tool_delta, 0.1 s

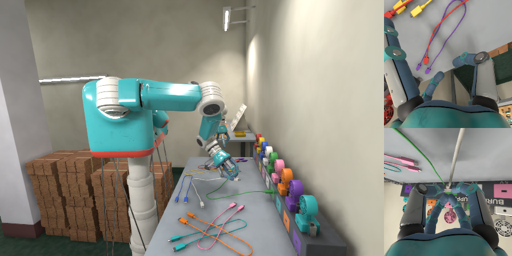R 173 385 810, 56 71 -42, 82 -41 39, 10, tips 0 -17 121, 16 0 121, 0 6 117, -5 0 116. L 164 346 1186, 0 100 0, -100 0 -9, 26, tips 0 20 111, 96 0 108, 0 -20 111, -96 0 109. Base. Camera 465, -1 19 98, 100 5 0

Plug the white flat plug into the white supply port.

R524538523484512480490t500524483i465501469m500476479r522500480 L500500500500500500501t500500500i500500500m500499500r499500500 B500500500
